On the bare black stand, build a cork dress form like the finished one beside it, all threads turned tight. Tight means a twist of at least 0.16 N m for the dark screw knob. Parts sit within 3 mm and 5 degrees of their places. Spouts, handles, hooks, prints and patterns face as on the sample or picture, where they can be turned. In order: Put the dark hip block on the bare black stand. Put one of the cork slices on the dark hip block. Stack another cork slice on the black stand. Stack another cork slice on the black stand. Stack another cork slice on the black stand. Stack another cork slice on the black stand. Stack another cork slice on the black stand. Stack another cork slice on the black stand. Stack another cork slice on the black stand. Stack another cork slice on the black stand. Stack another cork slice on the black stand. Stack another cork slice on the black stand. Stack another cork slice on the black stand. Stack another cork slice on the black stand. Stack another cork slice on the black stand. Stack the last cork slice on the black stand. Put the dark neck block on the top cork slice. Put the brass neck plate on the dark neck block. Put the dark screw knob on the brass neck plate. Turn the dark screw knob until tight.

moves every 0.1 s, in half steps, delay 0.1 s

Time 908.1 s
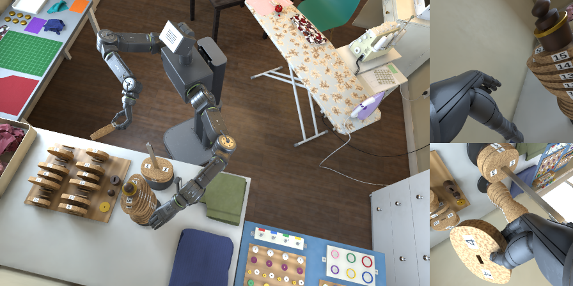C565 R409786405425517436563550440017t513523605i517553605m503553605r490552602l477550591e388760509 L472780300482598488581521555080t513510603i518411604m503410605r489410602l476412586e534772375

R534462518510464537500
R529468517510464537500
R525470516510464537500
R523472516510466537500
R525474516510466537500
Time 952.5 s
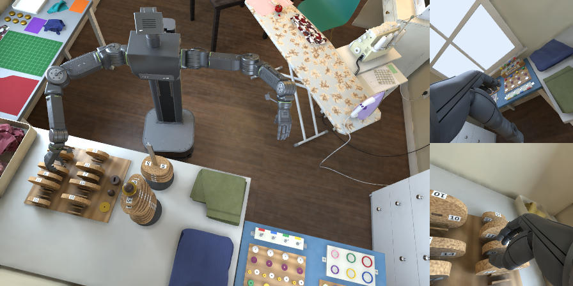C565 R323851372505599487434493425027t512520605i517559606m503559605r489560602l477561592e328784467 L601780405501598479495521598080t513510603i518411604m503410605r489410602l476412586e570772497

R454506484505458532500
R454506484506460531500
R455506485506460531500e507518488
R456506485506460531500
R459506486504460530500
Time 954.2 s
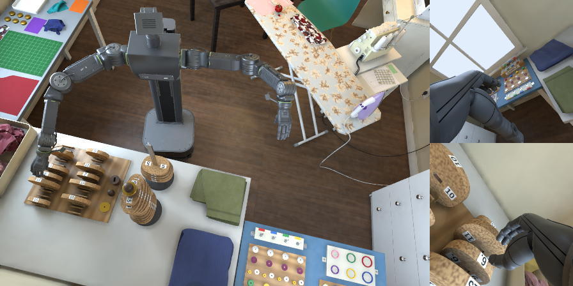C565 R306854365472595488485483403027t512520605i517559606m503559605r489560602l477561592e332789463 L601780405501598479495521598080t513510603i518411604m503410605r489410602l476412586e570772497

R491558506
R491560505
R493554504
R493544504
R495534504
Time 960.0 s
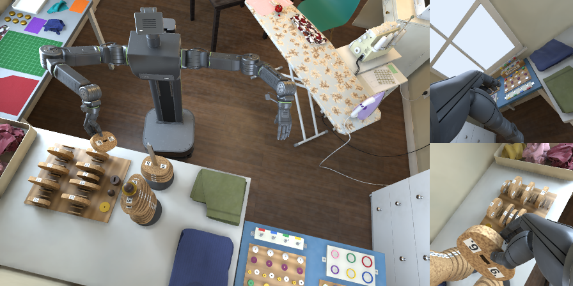C565 R392789391554553435423562486017t512524604i517554606m504554605r489554602l477551592e331757474 L601780405501598479495521598080t513510603i518411604m503410605r489410602l476412586e570772497

R596460534494534462500e549450476
R598460533493534460500e559440480
R598460533495534460500e564438483
R598458533493536460500e570440483
R596458534493536460500e571448481
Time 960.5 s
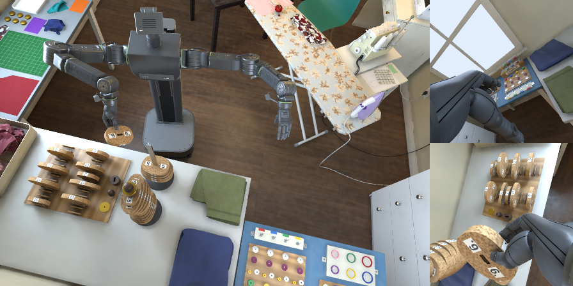C565 R412781397548536420440580500017t512524604i517554606m504554605r489554602l477551592e341745470 L601780405501598479495521598080t513510603i518411604m503410605r489410602l476412586e570772497

R598458533493536460500e576452481
R598458533493534460500e585442491
R600460533493534460500e593438499
R600458533493534460500e596442503
R600460533493534460500e598452500
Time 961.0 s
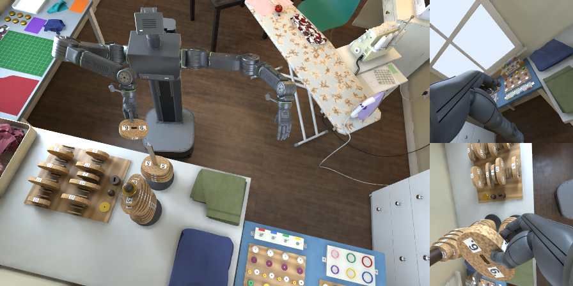C565 R432772403535521409464593508017t512524604i517554606m504554605r489554602l477551592e357734468 L601780405501598479495521598080t513510603i518411604m503410605r489410602l476412586e570772497

R598458531493534460500
R595460530494534462500
R586462528495532466500
R573468526495526472500
R553476519496518478500
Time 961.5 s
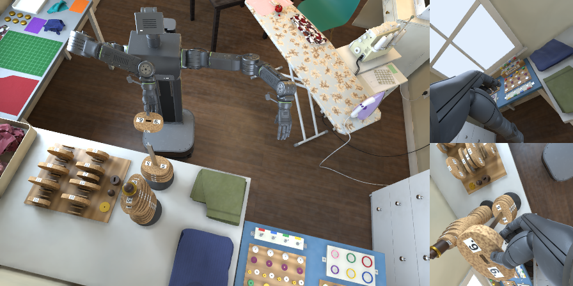C565 R452764409514511402492599510017t512524604i517554606m504554605r489554602l477551592e379725468 L601780405501598479495521598080t513510603i518411604m503410605r489410602l476412586e570772497

R531484514496510486500
R513492509
hold
hold
hold
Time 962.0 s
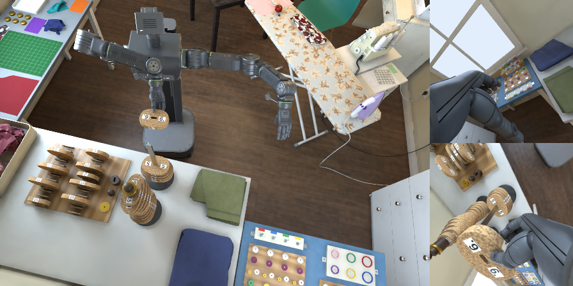C565 R456762410510509401499600509017t512524604i517554606m504554605r489554602l477551592e383724469 L601780405501598479495521598080t513510603i518411604m503410605r489410602l476412586e570772497

hold
R495500489500500500500
R493500473502502501500
R487502444505504503500
R483504422508504506500
R479506408508504508500e519528464
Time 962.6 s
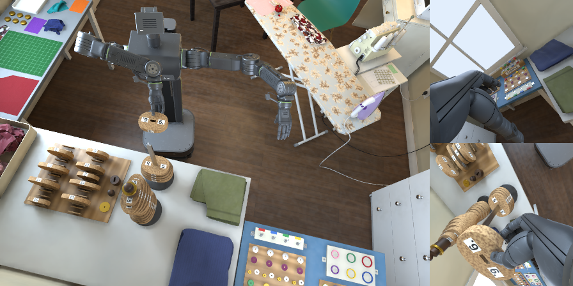C565 R455762403509511401497599511017t512524604i517554606m504554605r489554602l477551592e384726466 L601780405501598479495521598080t513510603i518411604m503410605r489410602l476412586e570772497

R479506408506504507500
R481504422504504505500
R483504438503502503500
R487508460t500520493
R491510475
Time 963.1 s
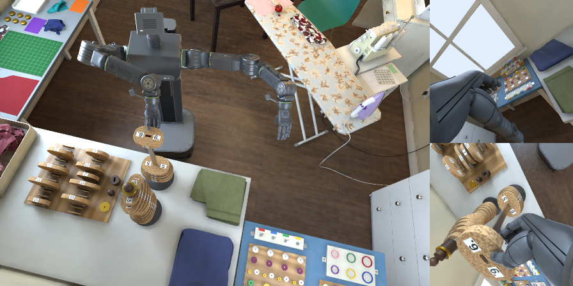C565 R452763388506515401494599515017t512524604i517554606m504554605r489554602l477551592e387730461 L601780405501598479495521598080t513510603i518411604m503410605r489410602l476412586e570772497

R495514489
R497518497
R496522501
R497528503
R497532503
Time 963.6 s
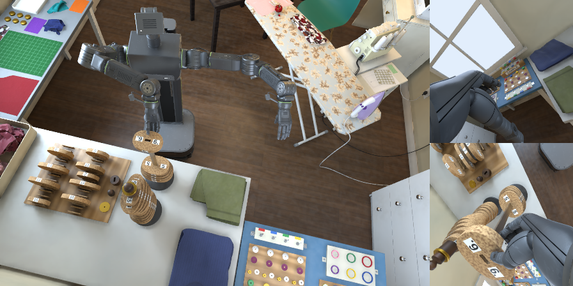C565 R452767385506516401494599515017t512524604i517554606m504554605r489554602l477551592e387732458 L601780405501598479495521598080t513510603i518411604m503410605r489410602l476412586e570772497

R497536503
R497538503
R497536503
R499530502
R499522502
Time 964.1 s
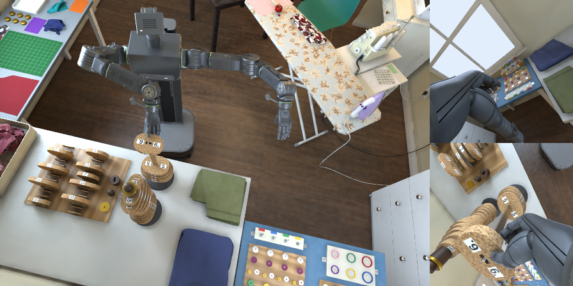C565 R452775385506515401494599515017t512524604i517554606m504554605r489554602l477551592e387734457 L601780405501598479495521598080t513510603i518411604m503410605r489410602l476412586e570772497

R497514503
hold
R497502503
hold
hold
R499514502
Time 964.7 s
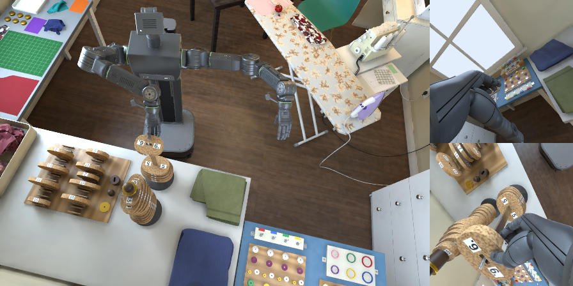C565 R452777385506516401494599515017t512524604i517554606m504554605r489554602l477551592e387735456 L601780405501598479495521598080t513510603i518411604m503410605r489410602l476412586e570772497

R499532502
R499566502e513514486
R499594502e514526475
R497620503e509550458
R497636503e507568448
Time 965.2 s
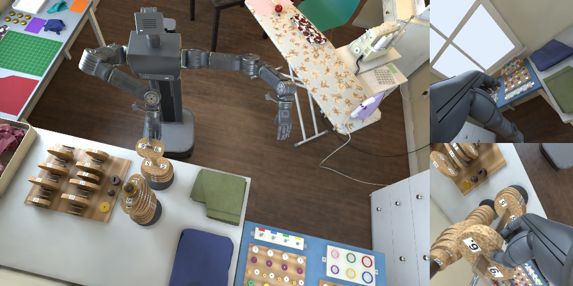C565 R452788385506515401494599515017t512524604i517554606m504554605r489554602l477551592e388737454 L601780405501598479495521598080t513510603i518411604m503410605r489410602l476412586e570772497

R497644503e504590439
R499648502e509594444
R499642502e508602446
R499634502e506602453
R497610503500500500500
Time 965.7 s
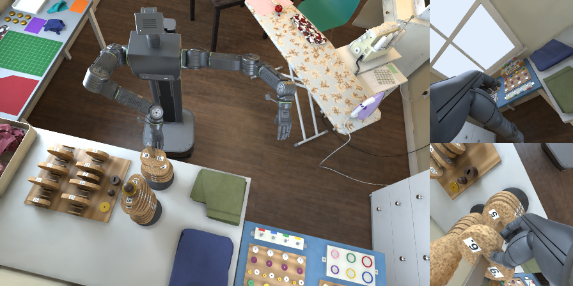C565 R452816385506515401494599515017t512524604i517554606m504554605r489554602l477551592e388752444 L601780405501598479495521598080t513510603i518411604m503410605r489410602l476412586e570772497

R497586503
R497556503
R499532502t500515496i500491497m500497499
R499514502508500500500t500505499i500497499m500499500r500499500
R499504502516500500500t500499500i500501500m500501500r500501500l500501500
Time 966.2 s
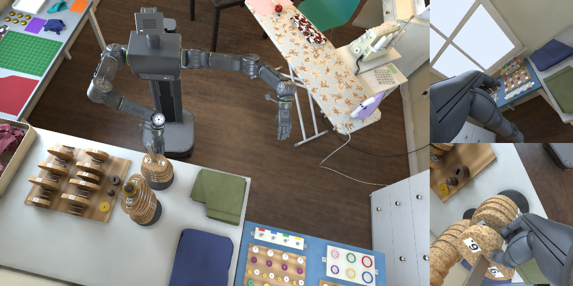C565 R452831385506515401494599515018t512524605i517554605m504554605r489554602l477551592e389765439 L601780405501598479495521598080t513510603i518411604m503410605r489410602l476412586e570772497

R499496502525500501500i500502500r500502500l500502500
R498492501528502503500t500499500i500502500m500502500r500502500l500503500
R499490502530502502500t500498500i500502500m500503500r500503500l500503500
R497492505530502502500t500495500i500505500m500506500r500505500l500507500
R499498511529502500500r500505500l500509500
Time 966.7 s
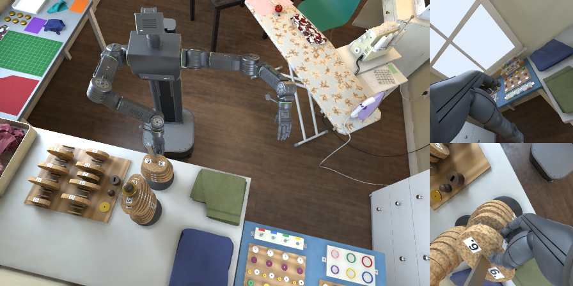C565 R452831385505532405493595532024t513521605i517558606m504557605r489557602l477554592e389765439 L601780405501598479495521598080t513510603i518411604m503410605r489410602l476412586e570772497

R497504513527502501500m500503500l500508500
R496510518523500500500
R496516524519500501500
R496524532513500501500
R497530542
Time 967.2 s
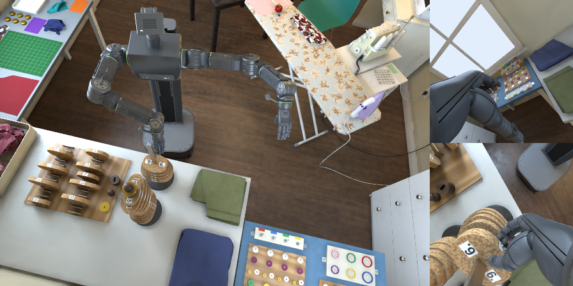C565 R451834389504548412492588548031t513517605i517561605m504561605r489561602l477563592e388766438 L601780405501598479495521598080t513510603i518411604m503410605r489410602l476412586e570772497

R502524560504500501500e506496500
R508514576
R514504588
R514502589
R510500566
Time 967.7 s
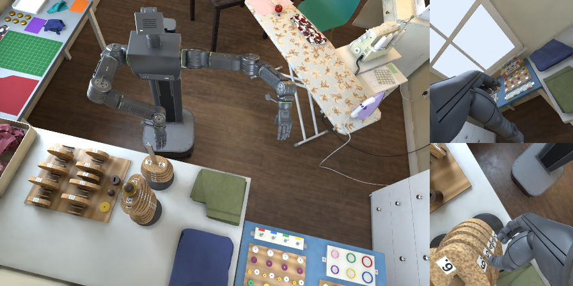C565 R453837401504550413492587549031t513517605i517561606m504561605r489561602l477563592e389765438 L601780405501598479495521598080t513510603i518411604m503410605r489410602l476412586e570772497

hold
R500498515
hold
hold
hold
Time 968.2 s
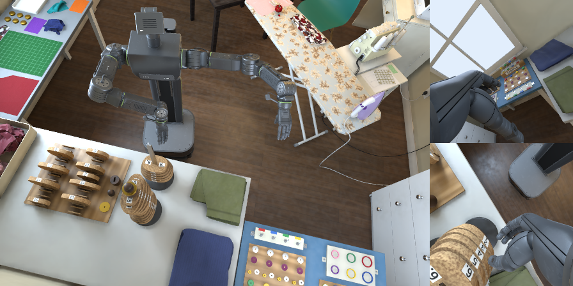C565 R454837407504550413492586550031t513517605i517561606m504561605r489561602l477563592e390764439 L601780405501598479495521598080t513510603i518411604m503410605r489410602l476412586e570772497

B496502502
B485507509
B472512517
B464515521
B467513520
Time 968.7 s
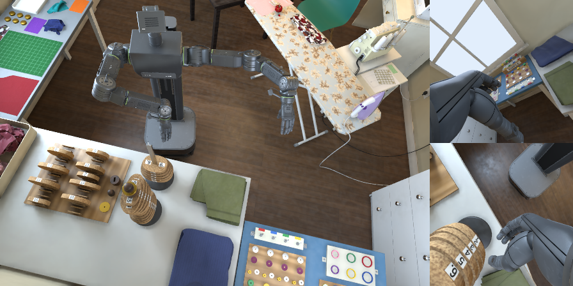C565 R461837415507550414490586550031t513517605i517561606m504561605r489561602l477563592e395763443 L608780416502598479492521598080t513510603i518411604m503410605r489410602l476412586e573772506

B480508512
hold
hold
hold
hold
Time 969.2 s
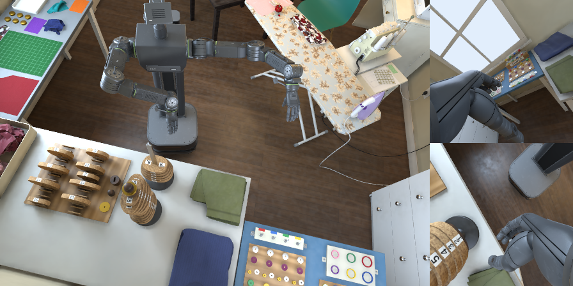C565 R467837422509550414489586549031t513517605i517561606m504561605r489561602l477563592e401764451 L613780429502598479489521597080t513510603i518411604m503410605r489410602l476412586e577771520

hold
hold
hold
hold
hold
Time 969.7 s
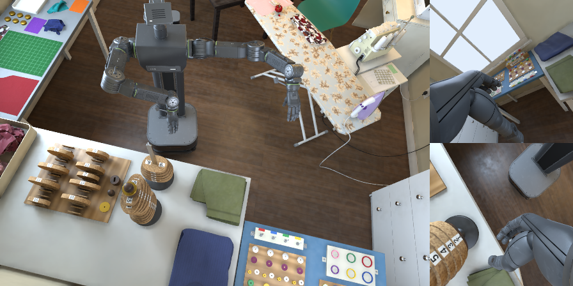C565 R468837424509550414489587549031t513517605i517561606m504561605r489561602l477563592e402764451 L614780430502598479489521597080t513510603i518411604m503410605r489410602l476412586e577772520

hold
hold
R499498504t500502500i500499500m500499500
R492500500501496502500t500505500i500498500r500498500l500498500
R484502494501492504500t501510498i500495499m500498499
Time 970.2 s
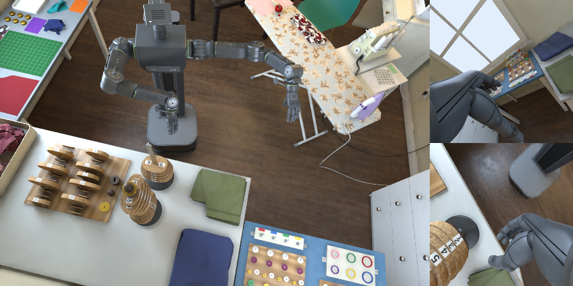C565 R468837423509550414489586549030t513518605i517561606m504561605r489561602l477563592e401764451 L614780430502598479489521597080t513510603i518411604m503410605r489410602l476412586e577772520

R470504488503482510500t500501500i500499500m500498500
R455504481504474514500t500497500
R441506475507466519500
R434508470508460523500
R429508468509456525500
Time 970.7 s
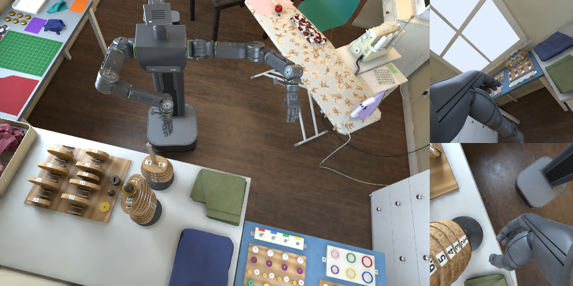C565 R461838420518553417474584548026t513520604i517559605m504559605r489559602l477562592e396763450 L614780430502598479489521597080t513510603i518411604m503410605r489410602l476412586e577772520

R427510468507456525500
R426510466507456525500
R426510466507454527500
R426508466507454527500
R428508466509454526500
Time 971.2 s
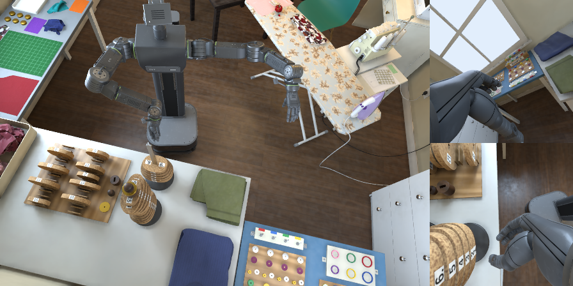C565 R447840413532562428446574540027t513519604i517559606m504559605r489559602l477562592e384764452 L614780430502598479489521597080t513510603i518411604m503410605r489410602l476412586e577772520

R428508466509454525500e461496511
R428508466509454525500
R428508466507454525500
R428510464507454527500
R428508464507456527500
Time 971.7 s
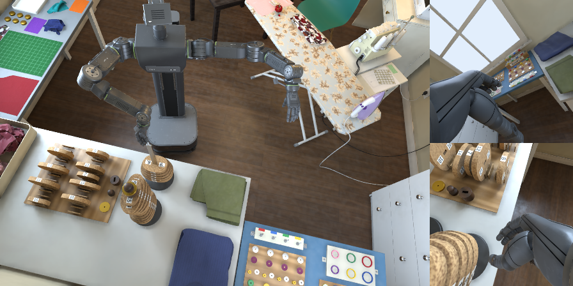C565 R434843406541572444424561523027t513519604i517559606m504559605r489559602l477562592e376763454 L614780430502598479489521597080t513510603i518411604m503410605r489410602l476412586e577772520

R428510464507456527500
R428508466507454525500
R430508465507454525500e469514508
R430508465509454525500e469524506
R430510465509456526500
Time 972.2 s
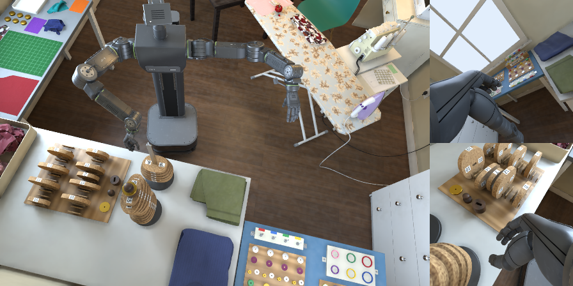C565 R418845398542583463410544497027t513519604i517559606m504559605r489559602l477562592e368765456 L614780430502598479489521597080t513510603i518411604m503410605r489410602l476412586e577772520

R430510465509454526500
R430510465507454525500
R430508465507454525500e476524504
R430510465507454525500e476528504
R430510465507454527500
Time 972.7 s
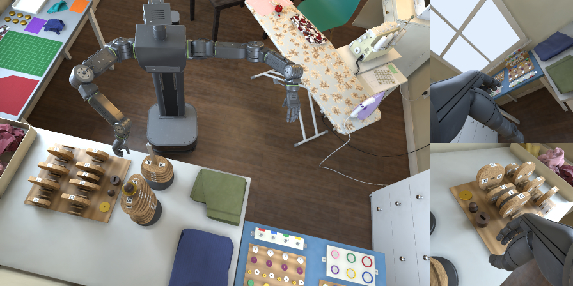C565 R405847391535592481409529470027t513519604i517559606m504559605r489559602l477562592e363769457 L614780430502598479489521597080t513510603i518411604m503410605r489410602l476412586e577772520

R432510465507454525500e484526502
R433510467507454525500e482530503
R433510467507454525500e484530502
R431510467507456527500e486532502
R431510467507456527500e488534501
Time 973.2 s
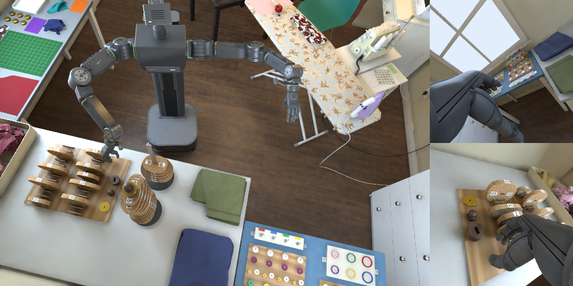C565 R393850385524597494418517446027t513519604i517559606m504559605r489559602l477562592e360774458 L614780430502598479489521597080t513510603i518411604m503410605r489410602l476412586e577772520

R431510467507454525500e492524500
R433510467507454525500e498518499
R433510467507454525500e501518496
R435510466507454525500e499524498
R433510467507454525500e497534497
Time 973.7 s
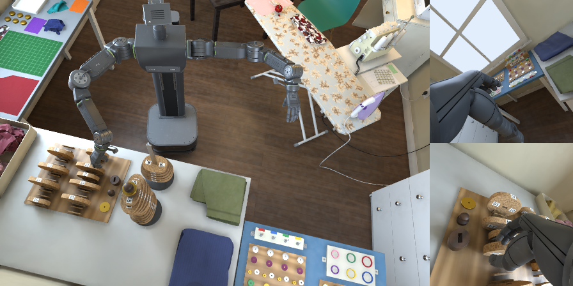C565 R379852378507600504437508423027t513519604i517559606m504559605r489559602l477562592e358778459 L614780430502598479489521597080t513510603i518411604m503410605r489410602l476412586e577772520

R433512467507454527500
R431512467507454527500
R433512468507454525500
R438510471506458523500
R446508475506462521500
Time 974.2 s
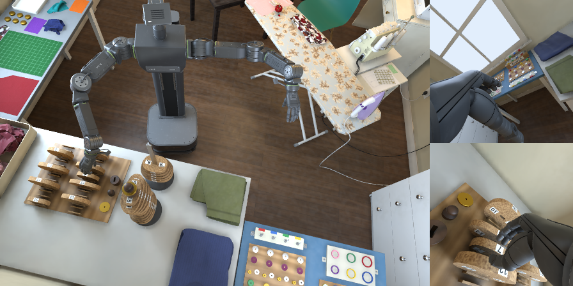C565 R364854370485598509466503406027t513519604i517559606m504559605r489559602l477562592e358784458 L614780430502598479489521597080t513510603i518411604m503410605r489410602l476412586e577771520

R457506481505470517500
R470504488503480512500
R482502495
R489500499499494504500
hold
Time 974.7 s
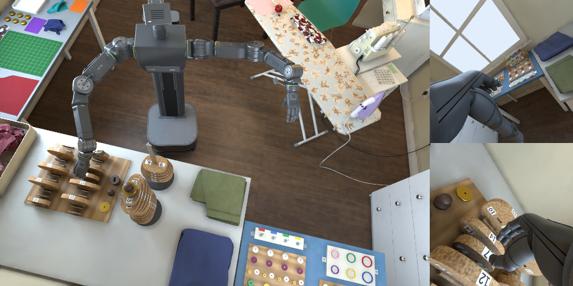C565 R358856367476597509479504402027t513519604i517559606m504559605r489559602l477562592e359786457 L614780430502598479489521597080t513510603i518411604m503410605r489410602l476412586e577771520

hold
hold
R497512503
R495526504499500498500
R490546503
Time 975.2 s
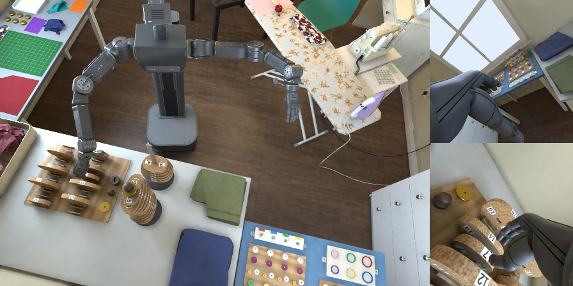C565 R358856367475597508480503402027t513519604i517559606m504559605r489559602l477562592e359787457 L614780430502598479489521597080t513510603i518411604m503410605r489410602l476412586e577771520

R490558503
R490562503
R491556505
R491546505
R493536504
